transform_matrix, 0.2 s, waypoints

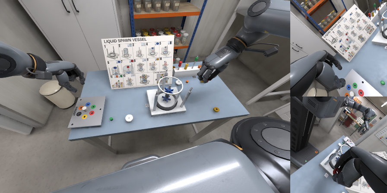R 380 -384 202, 0 -1 -100, -3 100 -1, 15, tips 16 29 123, 25 59 124, 6 63 124, -13 41 59. L 470 177 223, 0 0 -100, -90 43 0, 15, tips 17 -24 123, 25 -68 125, 6 -44 75, -13 -40 66. Base. Head -15 54. Camera 121 -19 532, 57 -15 -81, -26 -97 0
right matrix: -1.000 -0.031 -0.005 0.380 -0.031 1.000 -0.005 -0.384 0.005 -0.005 -1.000 0.202; gripper: 0.015; thumb: 0.016 0.029 0.123; index: 0.025 0.059 0.124; middle: 0.006 0.063 0.124; ring: -0.013 0.041 0.059
left matrix: -0.427 -0.904 0.003 0.470 -0.904 0.427 -0.001 0.177 0.000 -0.003 -1.000 0.223; gripper: 0.015; thumb: 0.017 -0.024 0.123; index: 0.025 -0.068 0.125; middle: 0.006 -0.044 0.075; ring: -0.013 -0.040 0.066
base: 0.000 0.000 0.000
head: -0.261 0.936

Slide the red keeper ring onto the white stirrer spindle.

right matrix: -0.998 -0.066 -0.011 0.393 -0.066 0.998 0.005 -0.330 0.011 0.006 -1.000 0.230; gripper: 0.001; thumb: 0.018 0.050 0.116; index: 0.024 0.049 0.121; middle: 0.006 0.054 0.120; ring: -0.013 0.042 0.058
left index: 0.026 -0.068 0.124
